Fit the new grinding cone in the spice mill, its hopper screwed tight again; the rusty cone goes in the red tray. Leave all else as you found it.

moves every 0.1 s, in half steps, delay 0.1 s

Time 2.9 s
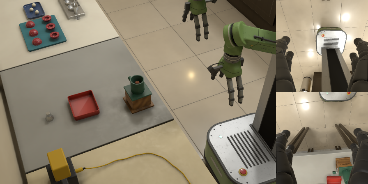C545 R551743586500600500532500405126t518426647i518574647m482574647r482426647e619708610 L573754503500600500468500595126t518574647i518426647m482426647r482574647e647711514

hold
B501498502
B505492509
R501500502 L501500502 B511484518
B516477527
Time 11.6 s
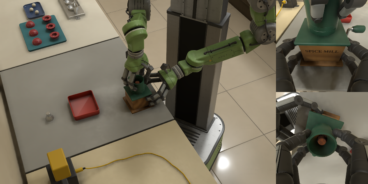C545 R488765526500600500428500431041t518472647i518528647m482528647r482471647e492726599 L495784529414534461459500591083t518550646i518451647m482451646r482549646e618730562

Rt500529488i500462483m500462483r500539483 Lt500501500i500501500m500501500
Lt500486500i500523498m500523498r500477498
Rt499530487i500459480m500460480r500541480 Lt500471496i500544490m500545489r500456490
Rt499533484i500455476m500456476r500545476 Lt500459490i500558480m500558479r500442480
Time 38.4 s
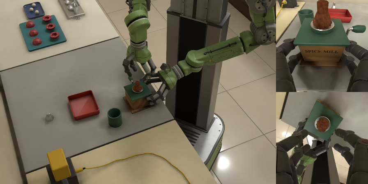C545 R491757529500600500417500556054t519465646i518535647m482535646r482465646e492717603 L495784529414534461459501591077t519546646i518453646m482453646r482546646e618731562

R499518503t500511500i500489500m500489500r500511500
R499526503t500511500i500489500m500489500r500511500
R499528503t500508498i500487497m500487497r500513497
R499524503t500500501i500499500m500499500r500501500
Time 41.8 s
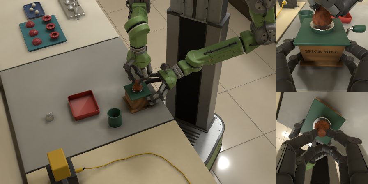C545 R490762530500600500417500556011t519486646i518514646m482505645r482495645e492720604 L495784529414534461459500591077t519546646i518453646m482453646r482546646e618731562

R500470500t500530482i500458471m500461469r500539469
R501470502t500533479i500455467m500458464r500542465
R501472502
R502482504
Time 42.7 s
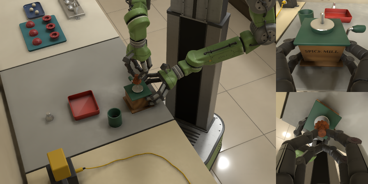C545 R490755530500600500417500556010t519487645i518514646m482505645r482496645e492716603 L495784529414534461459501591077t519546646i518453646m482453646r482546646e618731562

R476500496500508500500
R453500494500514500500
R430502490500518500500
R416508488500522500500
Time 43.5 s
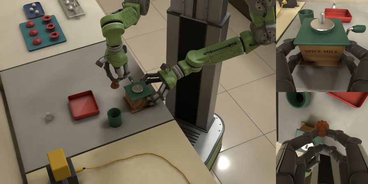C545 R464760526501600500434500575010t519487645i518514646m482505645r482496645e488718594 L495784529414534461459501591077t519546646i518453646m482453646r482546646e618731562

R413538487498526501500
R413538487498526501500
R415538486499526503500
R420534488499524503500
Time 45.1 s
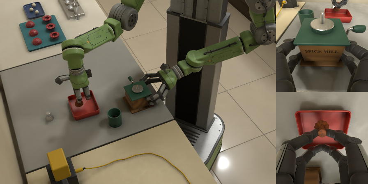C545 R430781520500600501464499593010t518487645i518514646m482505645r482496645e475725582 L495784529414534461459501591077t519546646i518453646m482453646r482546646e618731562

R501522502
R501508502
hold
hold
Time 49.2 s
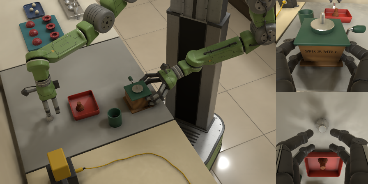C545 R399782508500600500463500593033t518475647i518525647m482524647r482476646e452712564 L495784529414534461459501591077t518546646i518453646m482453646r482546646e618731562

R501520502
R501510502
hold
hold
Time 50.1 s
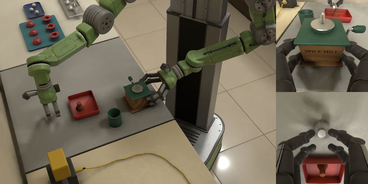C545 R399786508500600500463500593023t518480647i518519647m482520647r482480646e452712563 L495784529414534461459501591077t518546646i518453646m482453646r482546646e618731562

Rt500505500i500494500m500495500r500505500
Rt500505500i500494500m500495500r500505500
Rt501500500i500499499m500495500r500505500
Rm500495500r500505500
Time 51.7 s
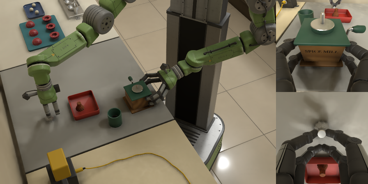C545 R399786508500600500463500593011t518486646i518514646m482504645r482494645e452712563 L495784529414534461459501591077t518546646i518453646m482453646r482546646e618731562

R518456505
R534446510500502500500
R561448515500506500500
R582454517500508500500
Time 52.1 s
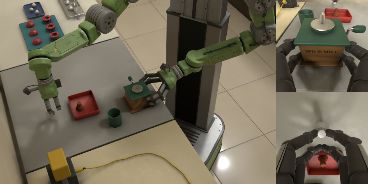C545 R404777509500600500464500593011t518486646i518514646m482504645r482494645e458714568 L495784529414534461459501591077t518546646i518453646m482453646r482546646e618731562

R592460519500508500500
R592460519501506497500
R592460519501506497500
R592460519502508499500
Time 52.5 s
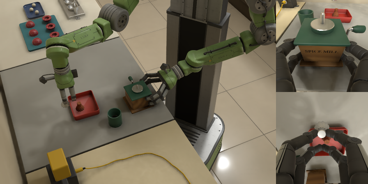C545 R423768513499600499469501595011t518486646i518514646m482504645r482494645e470718576 L495784529414534461459501591077t518546646i518453646m482453646r482546646e618731562

R592462519502508499500
R592462519501508497500
R592464519501508497500
R593466521502506499500
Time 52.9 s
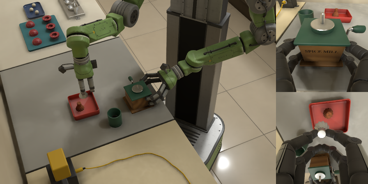C545 R442760517499600499475501597011t518486646i518514646m482504645r482494645e480718583 L495784529414534461459501591077t518546646i518453646m482453646r482546646e618731562

R595472520502506499500e538482537
R597480521501508497500e536482540
R597488521501508497500e532484542 Le498498501
R600496522502508499500e527494540
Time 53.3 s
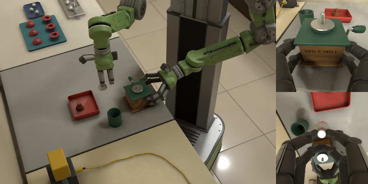C545 R462755521500600499480501598011t518486646i518514646m482504645r482494645e488715592 L495784529414534461459500591077t518546646i518453646m482453646r482546646e618730562

R600500522502508499500e523496538
R597500521501506497500e517496534
R590500520501506497500e512500528
R578504517499506498500e508508521
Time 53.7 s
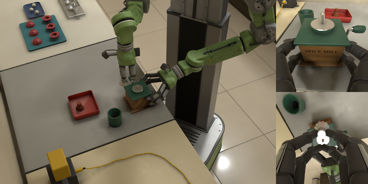C545 R483755525500600499485501599011t518486646i518514646m482504645r482494645e492715599 L495784529414534461459500591077t518546646i518453646m482453646r482546646e618730562

R550510511500504500500e504510512
R522514505
R505510502501502497500
hold
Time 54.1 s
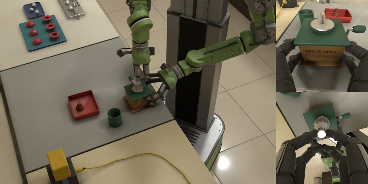C545 R492757527499600500488500599011t518486646i518514646m482504645r482494645e492716601 L495784529414534461459500591077t518546646i518453646m482453646r482546646e618730562

hold
hold
hold
R501506502
R500514500501500502500
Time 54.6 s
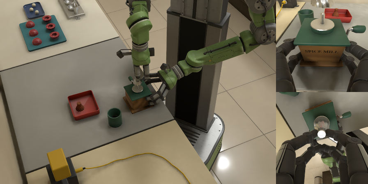C545 R492757527500600500488500599011t518486646i518514646m482504645r482494645e492717601 L495784529414534461459501591077t518546646i518453646m482453646r482546646e618730562

R498518501
R498518501 Lt501462492i499557480m499556479r499444481
R501516502 Li499557480m499556479r499444481
R501514502 Li499557480m499556479r499444481
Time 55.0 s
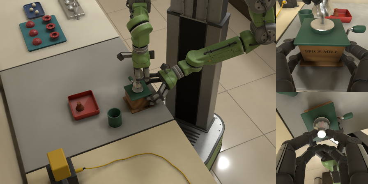C545 R492761527500600500488500599011t518486646i518514646m482504645r482494645e492719601 L495784529414534461459501591077t518546646i518453646m482453646r482546646e618730562

R501516502 Li499557480m499556480r499444481
R501516502 Li499557480m499556480r499444481
R501514502 Li499557480m499556480r499444481
R498512501 Li499557480m499556479r499444481
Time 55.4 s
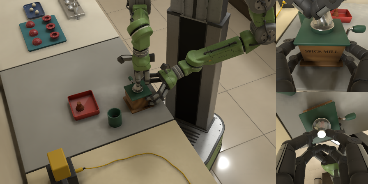C545 R492765527500600500488500599011t518486646i518513646m482504645r482494645e492721601 L495784529414534461459501591077t518546646i518453646m482453646r482546646e618730562

R498508501 Li499557480m499556479r499444481
Li499557480m499556479r499444481
Li499557480m499556480r499444481
Li499557480m499556480r499444481
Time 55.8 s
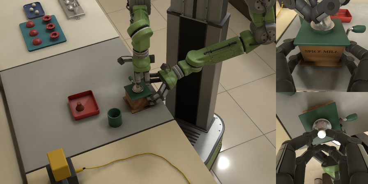C545 R492766526499600500488500599011t518486646i518514646m482504645r482494645e492721601 L495784529414534461459501591077t518546646i518453646m482453646r482546646e618730562

R499506503t500514494i500478490m500480489r500520489 Li499557480m499556479r499444481
R499504503500498500500t500505498i500492497m500493497r500507497 Li499557480m499556479r499444481
Rt500499500i500501500m500501500r500499500 Li499557480m499556479r499444481
R501504502t500499500i500501500m500501500r500499500 Li499557480m499556480r499444481
R501502502t500499500i500502500m500501500r500499500 Li499557480m499556480r499444481
Rt500498500i500502500m500502500r500498500 Li499557480m499556480r499444481
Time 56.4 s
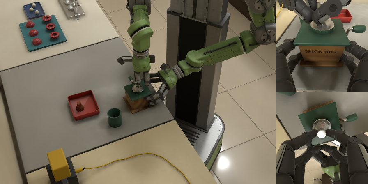C545 R492766527499600500488500599015t518484646i518516646m482507646r482492646e492721602 L495784529414534461459501591077t518546646i518453646m482453646r482546646e618730562

R500498500t500494500i500505500m500507500r500493500 Li499557480m499556479r499444481
Rt500488500i500511500m500517500r500484500 Li499557480m499556479r499444481
R501498502500498500500t500484500i500515500m500522500r500479500 Li499557480m499556480r499444481
Rt500482500i500518500m500523500r500478500 Li499557480m499556480r499444481
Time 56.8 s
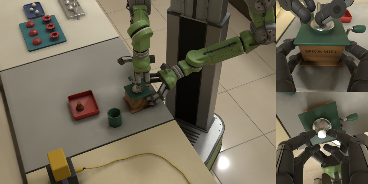C545 R492766526499600500487500599032t518475646i518523646m482517646r482483646e492721601 L495784529414534461459501591077t518546646i518453646m482453646r482546646e618730562

R498496501t500487500i500514500m500518500r500482500 Li499557480m499556479r499444481
R498486501t500494500i500508500 Li499557480m499556479r499444481
R500474500 Li499557480m499556479r499444481
R496458496500496500500 Li499557480m499556480r499444481
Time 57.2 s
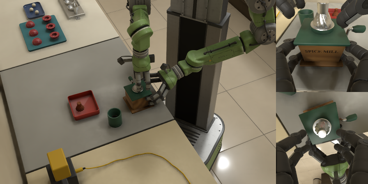C545 R492764526499600500487500599061t518461646i518538646m482537646r482462646e492720601 L495784529414534461459501591077t518546646i518453646m482453646r482546646e618730562

R488450488500490500500 Li499557480m499556480r499444481
R471464474500480500500 Li499557480m499556479r499444481
R455486460500470500500 Li499557480m499556479r499444481
R449502452500466500500 Li499557480m499556479r499444481
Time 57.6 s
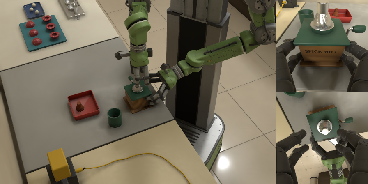C545 R488756522499600500476500597062t518461646i518539646m482538646r482461646e491714595 L495784529414534461459501591077t518546646i518453646m482453646r482546646e618730562

R449512452500464500500 Li499557480m499556480r499444481
R454522456500464500500 Li499557480m499556480r499444481
R456528457498464501500 Li499557480m499556479r499444481
R457534459498464501500 Li499557480m499556479r499444481
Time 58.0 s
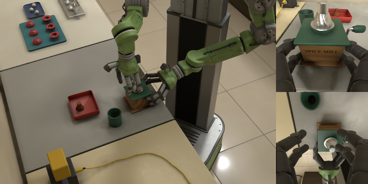C545 R477759512500600501451499587062t518461646i518539646m482538646r482461646e489714585 L495784529414534461459501591077t518546646i518453646m482453646r482546646e618730562

R455538460498464501500 Li499557480m499556479r499444481
R458540460498464501500 Li499557480m499556480r499444481
R459536462498466501500 Li499557480m499556480r499444481
R468528471498474501500 Li499557480m499556479r499444481
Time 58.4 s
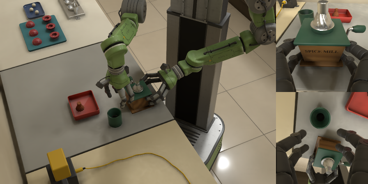C545 R468767503500600501430499571062t518461646i518539646m482538646r482461646e485714576 L495784529414534461459501591077t518546646i518453646m482453646r482546646e618730562

R479518481498482501500 Li499557480m499556479r499444481
R492510493 Li499557480m499556479r499444481
Li499557480m499556479r499444481
R501498502498500501500 Li499557480m499556480r499444481
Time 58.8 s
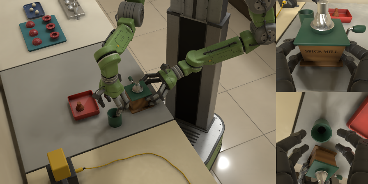C545 R464771499500600501422499563062t518461646i518539646m482538646r482461646e484714573 L495784529414534461459501591077t518546646i518453646m482453646r482546646e618730562

R501498502 Li499557480m499556480r499444481
Li499557480m499556479r499444481
R500508500 Li499557480m499556479r499444481
R499516498 Li499557480m499556479r499444481
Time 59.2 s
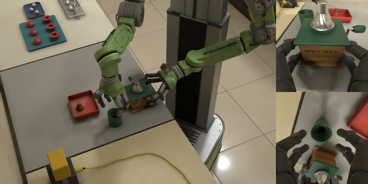C545 R464771499500600500422500563062t518461646i518539646m482538646r482461646e484715573 L495784529414534461459501591077t518546646i518453646m482453646r482546646e618730562

R500528500497500499500 Li499557480m499556479r499444481
R501536502 Li499557480m499556479r499444481
R501538502 Li499557480m499556479r499444481
R501536502 Li499557480m499556479r499444481
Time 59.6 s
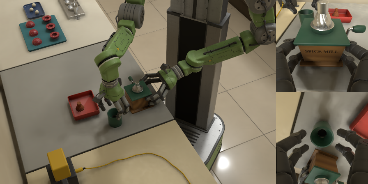C545 R464778498500600499422500563062t518461646i518539646m482538646r482461646e484717573 L495784529414534461459501591077t518546646i518453646m482453646r482546646e618730562

R501530502 Li499557480m499556480r499444481
R499522503 Li499557480m499556479r499444481
Li499557480m499556479r499444481
R501502502 Li499557480m499556479r499444481
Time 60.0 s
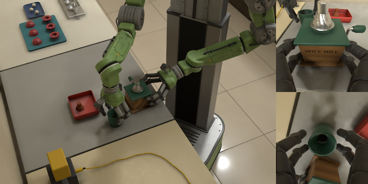C545 R464784498500600499422500563062t518461646i518539646m482538646r482461646e484719573 L495784529414534461459501591077t518546646i518453646m482453646r482546646e618730562

Li499557480m499556479r499444481
Li499557480m499556479r499444481
Li499557480m499556479r499444481
Li499557480m499556479r499444481
R499498503 Li499557480m499556479r499444481
Li499557480m499556479r499444481
R500498504 Li499557480m499556479r499444481
Li499557480m499556479r499444481
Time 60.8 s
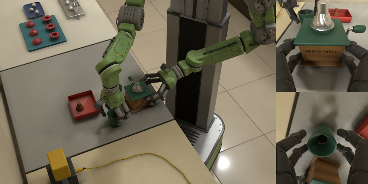C545 R464784498500600499422501563062t518461646i518539646m482538646r482461646e484719574 L495784529414534461459501591077t518546646i518453646m482453646r482546646e618730562

Li499557480m499556479r499444481
Li499557480m499556479r499444481
Rt500505500i500495500m500495500r500505500 Li499557480m499556479r499444481
Li499557480m499556479r499444481
Rt500505500i500495500 Li499557480m499556479r499444481
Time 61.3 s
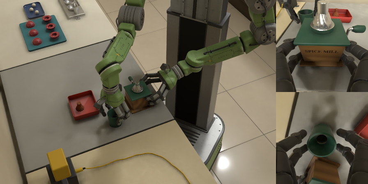C545 R464784498500600499422501563055t518464646i518536646m482535646r482464646e484719574 L495784529414534461459501591077t518546646i518453646m482453646r482546646e618730562

Rt500505500i500495500m500495500r500505500 Li499557480m499556479r499444481
Rt500505500i500495500m500495500 Li499557480m499556479r499444481
Rt500505500i500495500r500504500 Li499557480m499556479r499444481
Rt500505500i500495500m500495500r500504500 Li499557480m499556479r499444481
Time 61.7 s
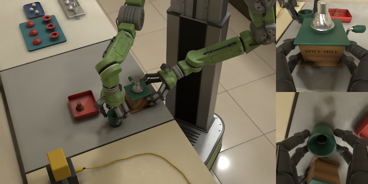C545 R464784498500600499422501563044t518470646i518530646m482530646r482469646e484719574 L495784529414534461459501591077t518546646i518453646m482453646r482546646e618730562

Rt500499500i500495500r500504500 Li499557480m499556479r499444481
Rt500499500i500495500m500501500r500499500 Li499557480m499556479r499444481
Rt500514497i500481495m500481495r500518496 Li499557480m499556479r499444481
Rt500529490i500463484m500463484r500537485 Li499557480m499556479r499444481
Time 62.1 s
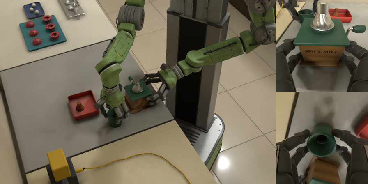C545 R464784499500600499422501563040t518471647i518526647m482528646r482470646e484719574 L495784529414534461459501591077t518546646i518453646m482453646r482546646e618730562

Rt500538482i500452471m500451472r500550472 Li499557480m499556479r499444481
Ri500452471r500548473 Li499557480m499556479r499444481
Rr500547474 Li499557480m499556479r499444481
R498490501 Li499557480m499556479r499444481
